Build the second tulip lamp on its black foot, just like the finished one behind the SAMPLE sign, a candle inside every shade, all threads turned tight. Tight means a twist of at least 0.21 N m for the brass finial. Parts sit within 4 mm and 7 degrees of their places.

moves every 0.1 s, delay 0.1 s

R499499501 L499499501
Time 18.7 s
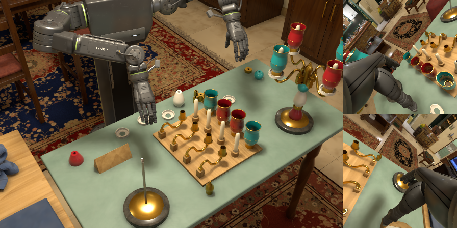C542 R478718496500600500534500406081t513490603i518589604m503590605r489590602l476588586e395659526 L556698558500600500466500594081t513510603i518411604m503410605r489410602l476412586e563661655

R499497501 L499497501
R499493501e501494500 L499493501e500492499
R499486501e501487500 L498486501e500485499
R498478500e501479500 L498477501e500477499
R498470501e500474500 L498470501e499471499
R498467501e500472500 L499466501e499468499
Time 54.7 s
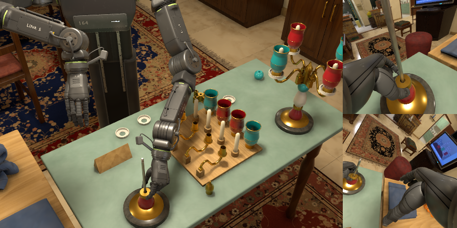C542 R436679453500600500509500400081t513490603i518589604m503590605r489590602l476588586e364620503 L477748433452586482467501595021t512484604i512437605m505463553r491464547l482465543e510694534

Lt501506500i500495500m500500501r500501501l500500501
Lt500508500i500492500m500501505
Lt500506500i500494500m500501506r500502505l501502504
L499499501m500501506l501503504
Lm500500505l501501505
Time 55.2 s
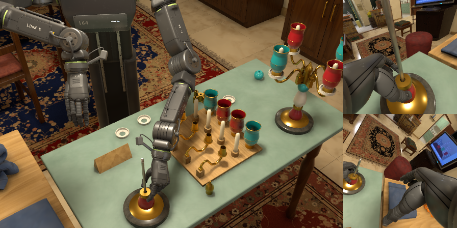C542 R436679453500600500509500400081t513490603i518589604m503590605r489590602l476588586e364620503 L477748433452586482467501594032t512492604i512430605m505464559r491466551l482467546e510694534

L502495502r500500502l500500503
L508487505l500500502
L515478507r500500502
L521470509l500500501
L523468510r500500502
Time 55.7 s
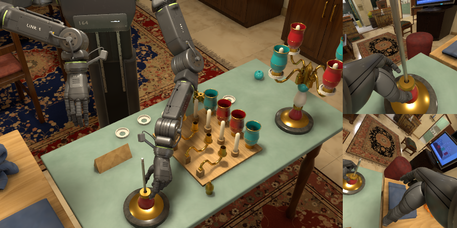C542 R436679453500600500509500400081t513490603i518589604m503590605r489590602l476588586e363620503 L481743434452586482467502594033t512492604i512430605m505464562r491466554l482467549e514694536

L521470510
L516477508
L509485505
hold
hold
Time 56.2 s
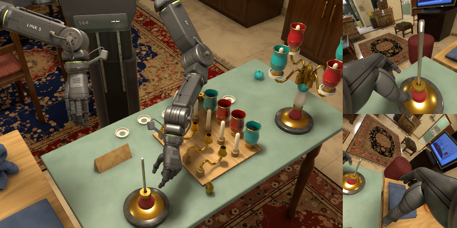C542 R436679453500600500509500400081t513490603i518589604m503590605r489590602l476588586e363620503 L487735437452586482467502594033t512492604i512430605m505464562r491466555l482467550e521692539

hold
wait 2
Lt500502501i501497501m500500504
Lt500507501i503491501m499496519
Lt500514500i505486500m499477537
Lt501515498i505487499m500456537
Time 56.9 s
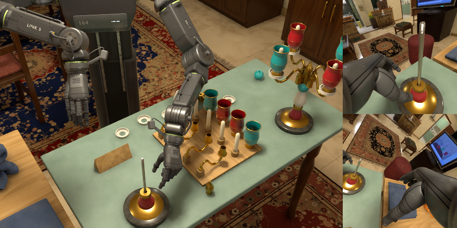C542 R436679453500600500509500400081t513490603i518589604m503590605r489590602l476588586e364620503 L487735437452586482467501594047t512499605i515421606m504460582r491466555l482467550e522692539

Lt501511498i504491498m501456523
Li503495499m501467507
Lm501484500
hold
hold
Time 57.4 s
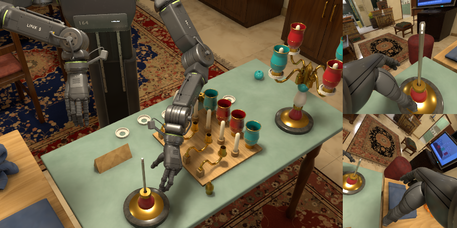C542 R436679453500600500509500400081t513490603i518589604m503590605r489590602l476588586e364620503 L487735437452586482467501594081t513510603i520411604m505411605r491466555l482467550e522692539

hold
L499500509500504500500t500498501i500505501m500503500
L498500518500509500500t500492501i500507501m500509500
L497500529500516500500t500489501i500507501m500512500
L495501538500520500500t500490501i500505500m500505500
L495501543501523500500i500505500m500504500
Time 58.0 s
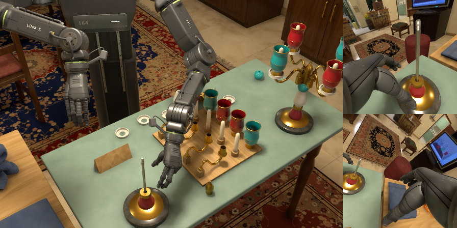C542 R436679453500600500509500400081t513490603i518589604m503590605r489590602l476588586e363620503 L486735442450586487477502597071t513503604i520418605m505420605r491466555l482467550e527691544

L494501546501525500500t500502500i500501500l501500500
L494501547501526501500t500501500i500503500m500506500e525489518
L494501547501526501500t500501499i500501500m500501500
L494501547501526501500t500500499
L493501547501526500500
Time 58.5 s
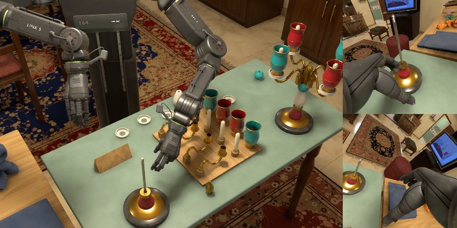C542 R436679453500600500509500400081t513490603i518589604m503590605r489590602l476588586e363620503 L484736460449586504510501600063t513499606i520423605m505424605r491466555l482467550e536688552

L493501547500526500500
L493501547500526500500t500494501i500504500m500504500
L493501547501526501500t500499500i500500499m500499500
L493501546501526501500t500496500i500501500m500502500
L493501546501526501500t500501499i500498500m500498500
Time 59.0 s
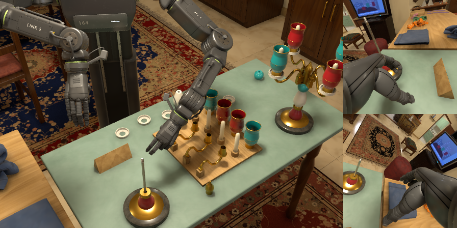C542 R436679453500600500509500400081t513490603i518589604m503590605r489590602l476588586e364620503 L482737479454586521543501590061t513498605i520424605m505424605r491466555l482467550e541686558

L494501547501526500500
L496501547501526500500
L497500547501526500500
L500501546501526500500
L502501546501526500500
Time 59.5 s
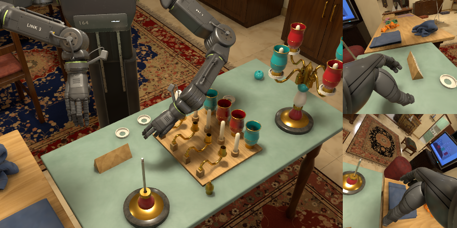C542 R436679453500600500509500400081t513490603i518589604m503590605r489590602l476588586e364620503 L481737497464586536571500571063t513499604i520423605m505423605r491466555l482467550e544685563

L505501545501526500500
L507501545501526500500
L510501545501526501500
L512501545501526500500
L514501545501526500500e509488505
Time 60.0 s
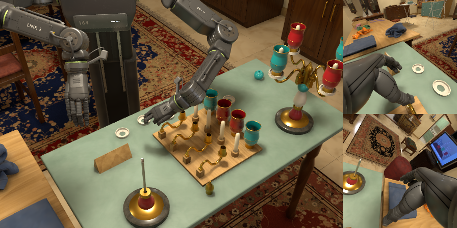C542 R436679453500600500509500400081t513490603i518589604m503590605r489590602l476588586e364620503 L484738515478586547591500542063t513499604i520423605m505423605r491466555l482467550e547682567

L515501544501526500500e511483502
L516501544501526500500e512479499
L517501544501525500500e512477498
L517501545501525500500e511477498
L517501545501525500500e510477498
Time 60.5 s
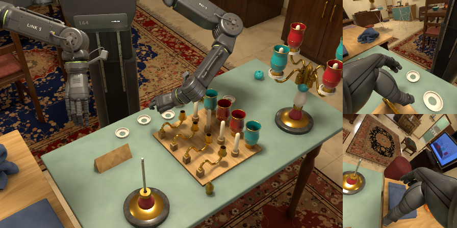C542 R436679453500600500509500400081t513490603i518589604m503590605r489590602l476588586e364620503 L491739532495586552600500509063t513499604i520423605m505423605r491466555l482467550e552674568

L516501545501526500500e508480498
L517501545501526500500e507481498
L516501545501526500500e506483499
L517501545501526499500e506483499
L516501545501526499500e505485499
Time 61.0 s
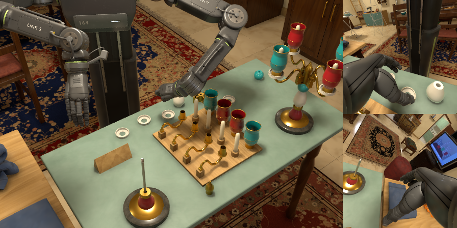C542 R436679453500600500509500400081t513490603i518589604m503590605r489590602l476588586e364620503 L498739549513585550597500475063t513499604i520423605m505423605r491466555l482467550e555666568

L517502544501525499500e504489502
L514505540501523500500e503493501
L512510534501519500500e501497499
L508517523500513500500e498503495
L504521513
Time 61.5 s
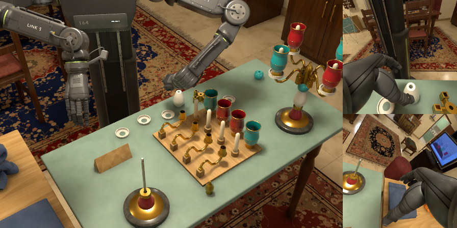C542 R436679453500600500509500400081t513490603i518589604m503590605r489590602l476588586e364620503 L504742565528585545585500447063t513499604i520423605m505423605r491466555l482467550e556663568

L501518507
hold
L499504502500501500500
hold
hold
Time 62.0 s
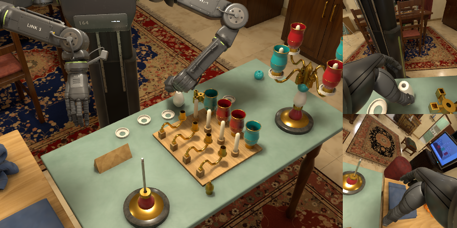C542 R436679453500600500509500400081t513490603i518589604m503590605r489590602l476588586e364620503 L505747567530585544582500443063t513499604i520423605m505423605r491466555l482467550e555666567

hold
L500509500
L500520500
L500530500
L499535500t500496500i500503500m500503500
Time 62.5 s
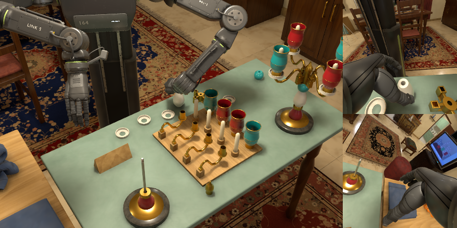C542 R436679453500600500509500400081t513490603i518589604m503590605r489590602l476588586e364620503 L505752567530585544582500443063t513499604i520423605m505423605r491466555l482467550e554668566

L499534501t500491500i500509500m500509500
L499531501t500487500i500512500m500512500
L499521501t500497500i500501500m500501500
Lt500490500i500504500m500504500r500500499l500500499
Lt499498500i500502500m500502500r500500501l500500501
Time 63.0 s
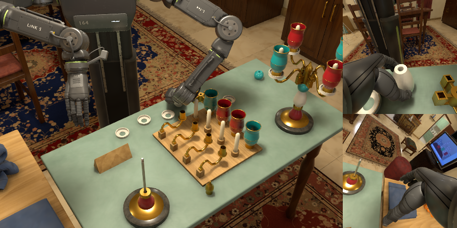C542 R436679453500600500509500400081t513490603i518589604m503590605r489590602l476588586e364620503 L505763567530585544582501443046t513489604i520430605m506431605r491466555l482467550e550675563

L499501501t500490499i500508499m500507499r500500499l500500499
Lt500483497i499511499m500509498r500500497l500500498
Lt501479496i499512499m499510498r500500497l501500498
Lt501478496i498513499m499510498r500500498l501500498
L499498500r500500498l501499498
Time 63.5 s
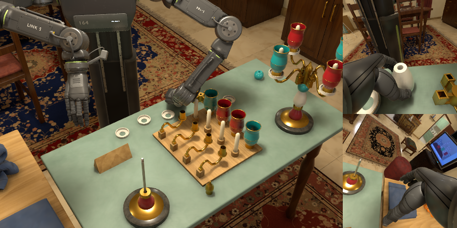C542 R436679453500600500509500400081t513490603i518589604m503590605r489590602l476588586e364620503 L505763567530585543582500443041t514487605i520433606m505434605r491466552l482467548e550675563

L499489500m500510498r500500498l500500498
L499477500500499499500t500478495i499512498r500500498l500500498
L499467497500498499500
L497463492500496500500t502478495r500499498l500499498
L495464479500490500500
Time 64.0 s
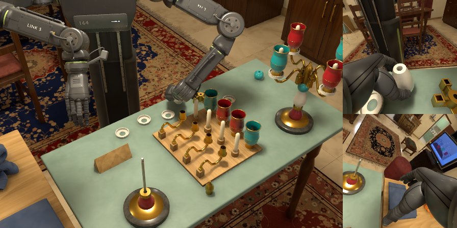C542 R436679453500600500509500400081t513490603i518589604m503590605r489590602l476588586e364620503 L505755566530585544583500444041t512487605i521433606m505434605r492466550l482466545e553670565

L493468466500483500500
L491472457501478500500t503480496r500499498l500499499
L490474452501476500500e501490491
L490475450500475500500
L490475449500475500500t502481496i498510498m500509497r500499499l500500499
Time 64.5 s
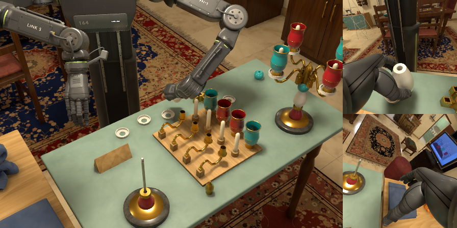C542 R436679453500600500509500400081t513490603i518589604m503590605r489590602l476588586e364620503 L502744550517585550595500468041t513487605i521433606m505434605r492465547l482465543e555665564

L490476449500475500500t501482497m500509498
L490476450500475500500m500508498
L490476450500475500500t502480496i499511499m500509498
L490475450499474500500t502478496
L489475450499474500500t502478495
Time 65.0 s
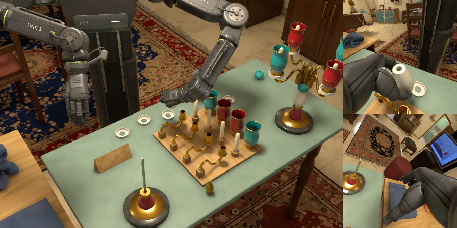C542 R436679453500600500509500400081t513490603i518589604m503590605r489590602l476588586e364620503 L498735530499585553600500502041t513488605i520433605m505434605r492464547l481465542e554664560

L489475450499475500500i499512498
L489475450500475500500e497495488
L490475450500475500500t502479496e497494488
L490475450500474500500e496494486
L490475451499474500500t502480496i498511498
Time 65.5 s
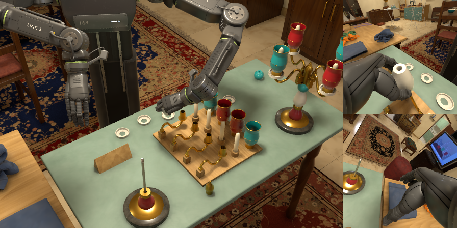C542 R436679453500600500509500400081t513490603i518589604m503590605r489590602l476588586e364620503 L493725509481584550593500536041t513488605i520434605m505434605r492464547l481465542e553662556

L489475451499474500500t502481496i498510498m501509498
L489475451499475500500t502482497m501508498
L489475451499475500500
L489475451499475500500t502480496i499511499m500509498
L489475451499474500500
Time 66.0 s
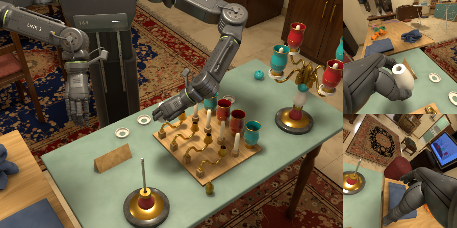C542 R436679453500600500509500400081t513490603i518589604m503590605r489590602l476588586e364620503 L489716489465585541576500566041t513488605i520433605m505434605r492464547l481465542e551660551

L489475451499474500500t502478495i499512498e493492483
L489475452500474500500e492490481
L489475452500474499500e490489478
L488475452499474499500t502479496m500510498e489488477
L488475451499474499500e487487476
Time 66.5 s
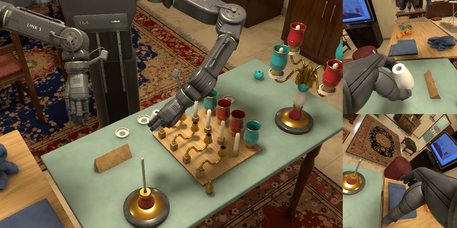C542 R436679453500600500509500400081t513490603i518589604m503590605r489590602l476588586e364620503 L485707469454584527548499587041t513487604i520433605m505434605r492464547l481465542e548657544

L488474451499474500500e486486476
L488474452499475500500t501481497i498510499m500509498e483485473
L488475452499475500500t501482497m500508498e481483472
L488475452498475499500
L488475452499474499500
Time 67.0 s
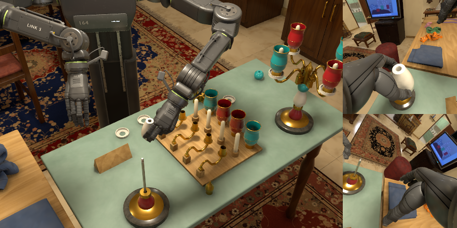C542 R436679453500600500509500400081t513490603i518589604m503590605r489590602l476588586e364620503 L481697449447584510516499599041t513488605i519433605m505434605r492464547l481465542e542650534

L488476453499475499500t502481497
L489485461499478499500
L491497470498484499500t502480496
L494512483499490499500
L497519492
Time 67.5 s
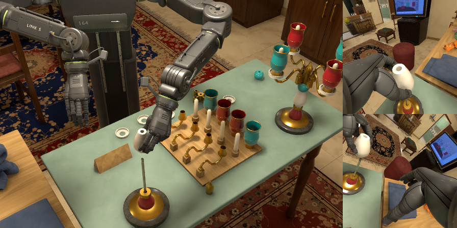C542 R436679453500600500509500400081t513490603i518589604m503590605r489590602l476588586e364620503 L477693433447585495490499599041t513488605i519433605m505434605r492464547l481465542e534646525

L499518498
Lt501479495i499511498m501509497
hold
hold
hold
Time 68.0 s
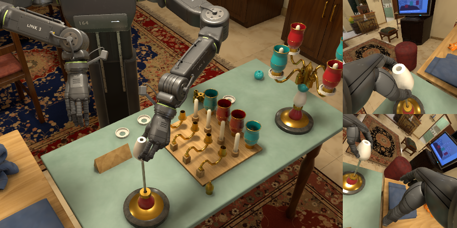C542 R436679453500600500509500400081t513490603i518589604m503590605r489590602l476588586e363620503 L477698433447585494488499599041t513487604i520433605m506434605r492464547l481465542e532649525

hold
L499499502499500499500
L498500502500500496500
L498502502500500495500
L498503502
L499505502
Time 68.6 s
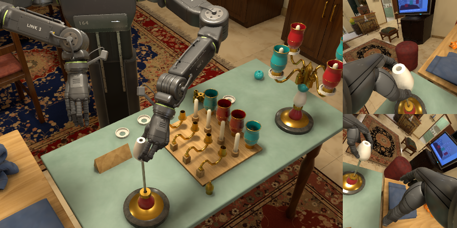C542 R436679453500600500509500400081t513490603i518589604m503590605r489590602l476588586e363620503 L477699433451587494488500599041t513487604i520433605m506434605r492464547l481465542e532648524

L499506501
L499505501e496500497
hold
hold
hold
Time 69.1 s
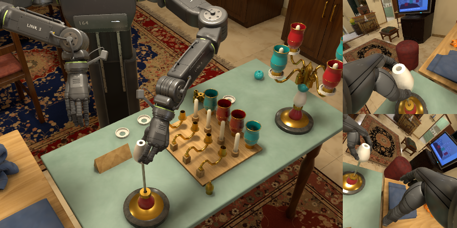C542 R436679453500600500509500400081t513490603i518589604m503590605r489590602l476588586e363620503 L477701432451587494488500599041t513487604i520433605m506434605r492464547l481465542e531648524

hold
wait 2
L499511502
L499525502
L499543502
L500555502
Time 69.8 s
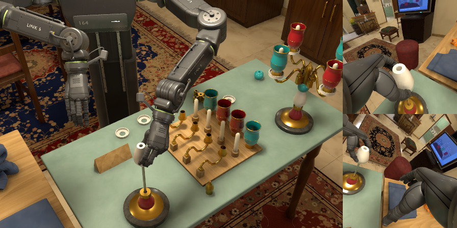C542 R436679453500600500509500400081t513490603i518589604m503590605r489590602l476588586e363620503 L476707432451587494488500599041t513488604i520433605m506434605r492464547l481465542e530652523

L500564502e482533494
L500567502e478535494
L499562502t503479496e477533495
L499554502t502484498i499509499m500507499
L499540502t501495500i500503500m500502500
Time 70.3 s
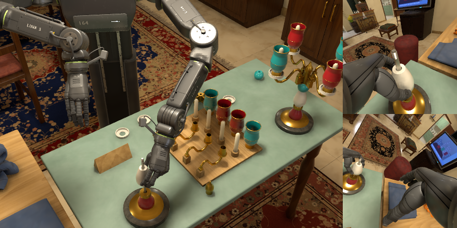C542 R436679453500600500509500400081t513490603i518589604m503590605r489590602l476588586e363620503 L476732433451587495488499599041t513488604i520434605m506434605r492464547l481465542e523664522

L500527502499499499500t499500500i500499500m500499500
L500514502t500501500i500499500m500499500
Lt500501500i500498500m500498500
Lt500502500i500497500m500498500
Lt500506500i500494500m500494500r500501501l500500501
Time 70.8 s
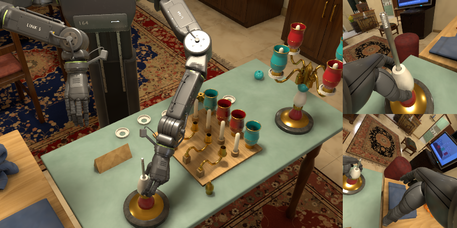C542 R436679453500600500509500400081t513490603i518589604m503590605r489590602l476588586e363620503 L477740433452587494488500599047t513490605i520431605m505432605r492464547l481465542e520669521

Lt500509500i500491500m500491500l501502502
Li500494500r500500504l500501503
Lt500504500r500501504l501501505
Lr500501506
hold
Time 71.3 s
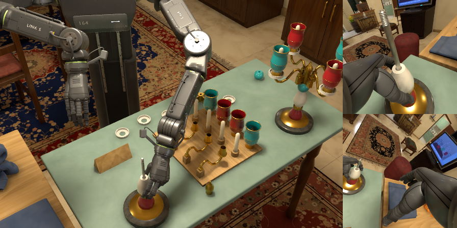C542 R436679453500600500509500400081t513490603i518589604m503590605r489590602l476588586e363620503 L477740432452587494488500599063t512499605i520423605m506423605r492466552l482467547e520669521

Lr500500504l500501502
L499498503r500500502l500500501
Ll500500501
Ll500500501
hold
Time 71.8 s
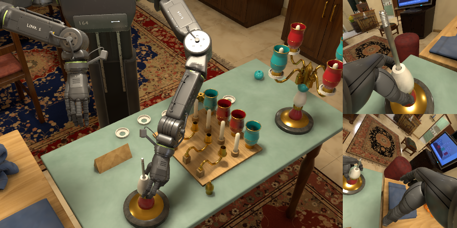C542 R436679453500600500509500400081t513490603i518589604m503590605r489590602l476588586e363620503 L477740433452587494487500599063t512499605i520423605m506423605r492466555l482467550e520669522

hold
L505490503
L511481504
L517472504
L519467505500501500500t500498500i500502500m500502500
L516461504500504500500t500497500i500501500
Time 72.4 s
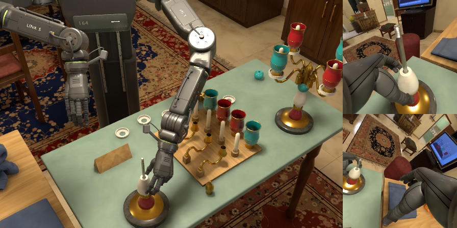C542 R436679453500600500509500400081t513490603i518589604m503590605r489590602l476588586e363620503 L481733433452587493487500599063t512499605i520424605m506423605r492466555l482467550e525665523

L513457506501509500500t500490500i499505500m500505499r500500499l501500499
L511459517501514500500t500499500i500501500m500501500r499500500l501500500
L511467532501519501500t500492500i500505500m500504500r500500499l500500499e529489522
L513481549500522501500t500503500i500499500m500499501r500500501l500500501
L515494561500524501500m500499500
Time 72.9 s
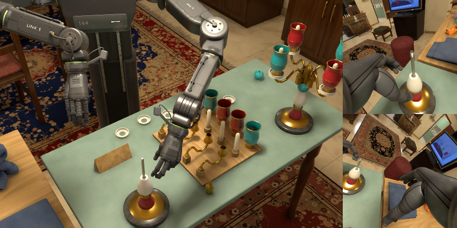C542 R436679453500600500509500400081t513490603i518589604m503590605r489590602l476588586e363620503 L487719441452587503505500600051t513491605i520428605m505427605r492466555l482467549e536659530

L517504569501524501500
L518507571501523501500
L518509571501523501500
L517510571501523500500e525501542
L517510572501524500500e522498540
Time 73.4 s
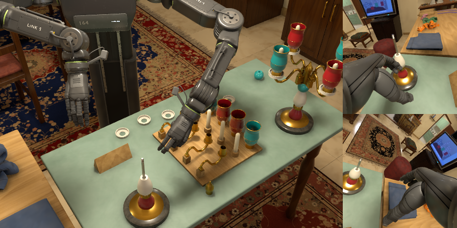C542 R436679453500600500509500400081t513490603i518589604m503590605r489590602l476588586e363620503 L494722468454587517535500594057t512496605i520426605m506426605r492466556l482467550e549661548

L517510572502524500500
L517510572502523501500
L517510572502523501500
L517510572502523501500
L517510572502523500500
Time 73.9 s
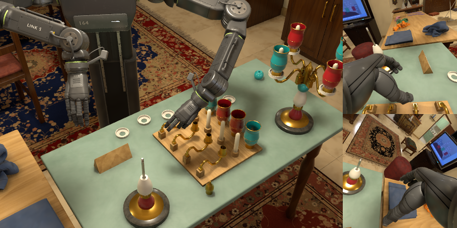C542 R436679453500600500509500400081t513490603i518589604m503590605r489590602l476588586e363620503 L501726496462587531562499578057t512496605i520426605m506426605r492466556l482467550e556659564

L517510572501523500500
L518510572501523500500
L518511572502523501500
L519511571502523501500
L522511570502523500500
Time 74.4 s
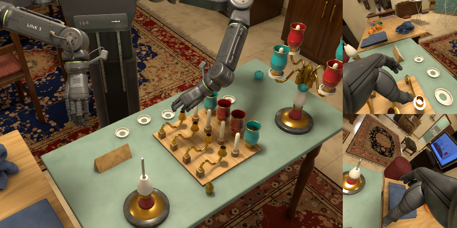C542 R436679453500600500509500400081t513490603i518589604m503590605r489590602l476588586e363620503 L509730524473587542583499556057t512496605i520426605m506426605r492466556l482467550e560653577

L526511568502524500500
L532510565502524500500
L539510561502524500500
L546510557501524500500
L550511553501523500500
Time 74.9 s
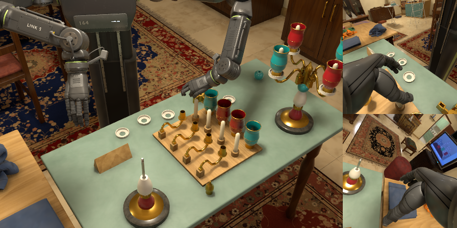C542 R436679453500600500509500400081t513490603i518589604m503590605r489590602l476588586e363620503 L522734549488586549596499527057t512496605i520426605m506426605r492466556l482467550e561647585

L553511551501523500500
L554510549502523500500
L556510549502523499500
L556510548502523499500
L556510548501523499500
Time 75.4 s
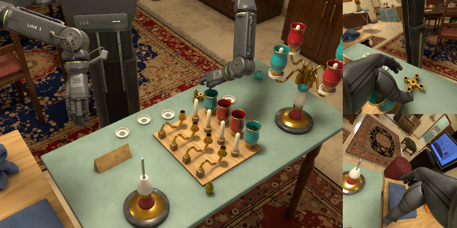C542 R436679453500600500509500400081t513490603i518589604m503590605r489590602l476588586e363620503 L544738568502586551600499497057t512496605i520426605m506426605r492466556l482467550e561645588

L556510549501523499500
L556509549501523499500
L556509549501523499500
L556509549502524499500
L556510549502524499500
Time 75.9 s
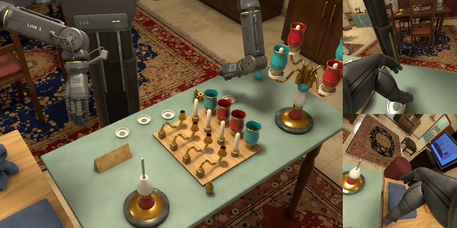C542 R436679453500600500509500400081t513490603i518589604m503590605r489590602l476588586e363620503 L567742586517586548594499467057t512496605i520426605m506426605r492466556l482467550e561644589

L556510549501524499500
L556509550501523499500
L556509549501523499500
L555509549501523499500
L550512545501522499500
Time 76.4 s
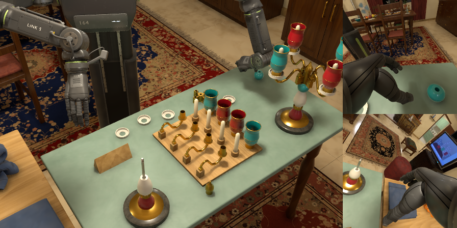C542 R436679453500600500509500400081t513490603i518589604m503590605r489590602l476588586e363620503 L589747605531585542580500440057t512496605i520426605m506426605r492466556l482467550e561647589

L543515539501519499500
L530521527501513499500
L517524516e495531489
L507519508500504499500e496523490
hold
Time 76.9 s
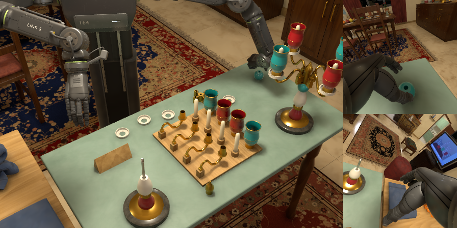C542 R436679453500600500509500400081t513490603i518589604m503590605r489590602l476588586e363620503 L601754615537585537569501428057t512496605i520426605m506426605r492466556l482467550e560657586

hold
hold
hold
hold
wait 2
L499500499
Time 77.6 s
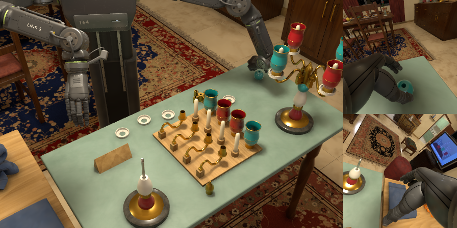C542 R436679453500600500509500400081t513490603i518589604m503590605r489590602l476588586e363620503 L601755615539585536568500427057t512496605i520426605m506426605r492466556l482467550e559658586

hold
hold
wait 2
L499508501
L499518501t500498500i500502500m500503500
L499525501t500493500i500508500m500508500
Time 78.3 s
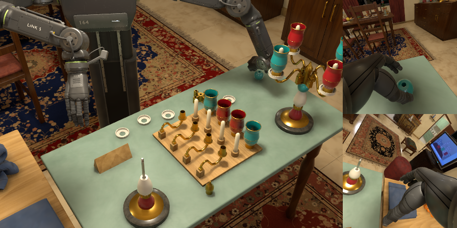C542 R436679453500600500509500400081t513490603i518589604m503590605r489590602l476588586e363620503 L602757614538585536568500427057t512496605i520426605m506426605r492466556l482467550e559661585

L499526501t500489500i500512500m500512500
L499518501500500499500t500490500i500510500m500510500
L499510501t500497500i500505500m500505500
Lm500501500
Lt500490498i500504499m500505499r500500498l500500498
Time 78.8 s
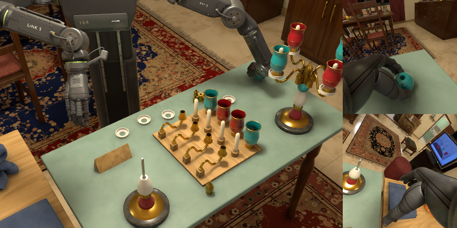C542 R436679453500600500509500400081t513490603i518589604m503590605r489590602l476588586e363620503 L601764614539585536569500427039t513488605i520437606m506435605r492466556l482467550e556670583

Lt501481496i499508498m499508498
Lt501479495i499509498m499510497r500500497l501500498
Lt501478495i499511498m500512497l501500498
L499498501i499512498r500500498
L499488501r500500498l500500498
